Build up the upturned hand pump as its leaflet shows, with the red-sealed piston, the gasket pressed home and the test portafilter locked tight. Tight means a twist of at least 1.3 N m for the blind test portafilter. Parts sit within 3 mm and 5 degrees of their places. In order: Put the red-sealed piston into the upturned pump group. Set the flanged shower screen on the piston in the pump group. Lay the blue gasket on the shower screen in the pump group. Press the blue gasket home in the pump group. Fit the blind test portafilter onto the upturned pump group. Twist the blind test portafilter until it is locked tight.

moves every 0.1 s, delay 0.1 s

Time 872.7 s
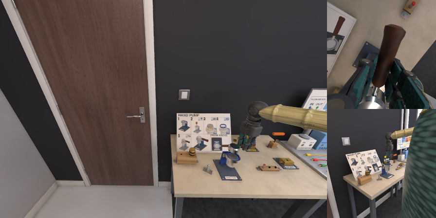C525 R618620382500600500544500410024e667543273

R484506506500470500500
R490509504500476500500
R496506502500486501500
R498501500
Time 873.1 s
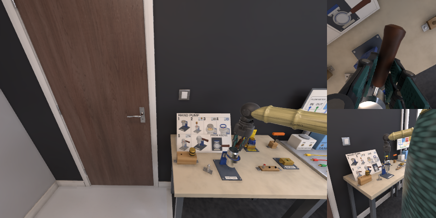C525 R615624384500600500568500426024e665545277

hold
hold
R506503504
R511508508500500499500
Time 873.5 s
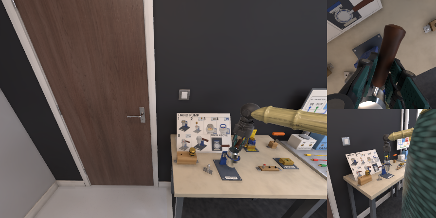C525 R617625385500600500568500426024e666545277

R508511506
R503511502
R500509500
R499507500
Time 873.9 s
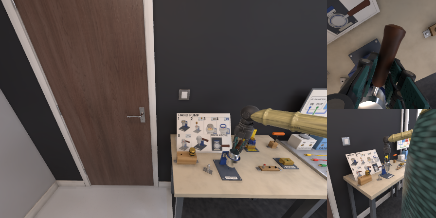C525 R618629386500600500568500426024e665547278

R500504500
hold
hold
R501501498500503500500
R502500497500506500500
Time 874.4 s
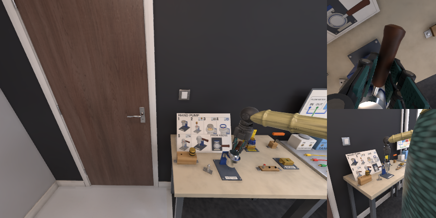C525 R618630386500600500567500425024e666547278

R504500495500511500500
R505500493500514500500
R505500491500517500500
R505499490500518501500
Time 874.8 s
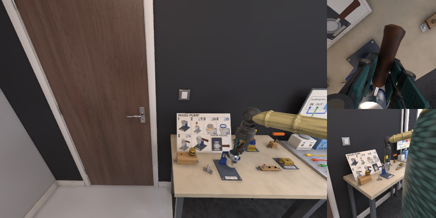C525 R620630383500600500553500415024e667547275

R504499489500518501500
R504499489500518500500
R503499488500519500500
R502499488500519500500
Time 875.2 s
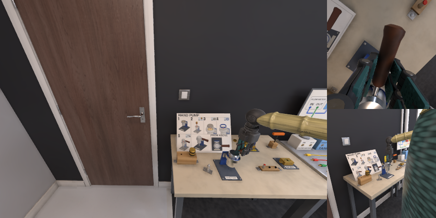C525 R622630379500600500529500404024e669546270

R501498489500517500500
R501498490500515500500
R500498491500513500500
R500498492499511500500e503503495
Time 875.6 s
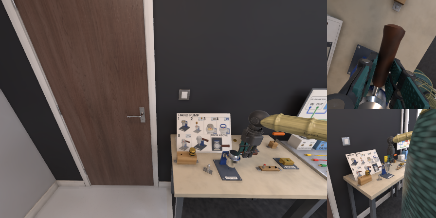C525 R623630375500600501506501400024e670545267

R499498493499509500500e502502496
R499498494499507500500
R499498495499505500500
R499498496499504500500
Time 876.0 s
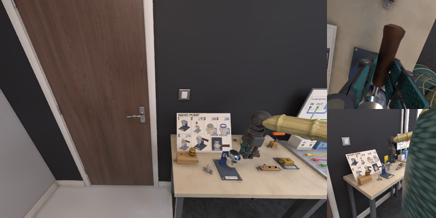C525 R623630373500600501497501400024e671546265

hold
hold
R499498499500500500500
hold
hold
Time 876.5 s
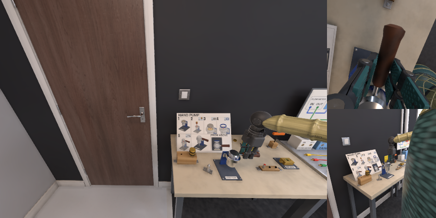C525 R623630373500600501498501400024e671546266

hold
R499499500500500500500
hold
hold
hold
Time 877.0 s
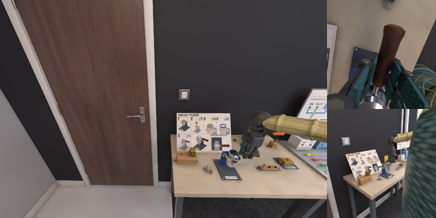C525 R623630373500600501498501400024e671546266

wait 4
R499500500500500500532
hold
hold
hold
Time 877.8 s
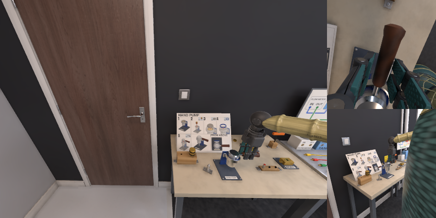C525 R623630373500600501498501400056e671546266

R500498500
R499492498499504500500
R499484496499505500540
R499473497500503499540
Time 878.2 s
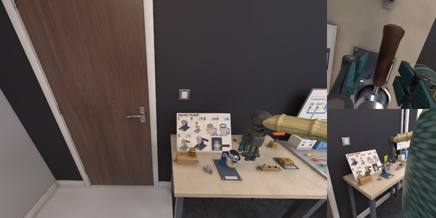C525 R623628373499600500494500400056e671544265

R500465498500501499540
R499461500500500500533
R499461500
R499467500
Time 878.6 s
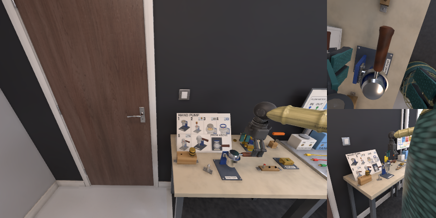C525 R623611372500600500493500400112e670539262

R499477500
R500488501
hold
hold
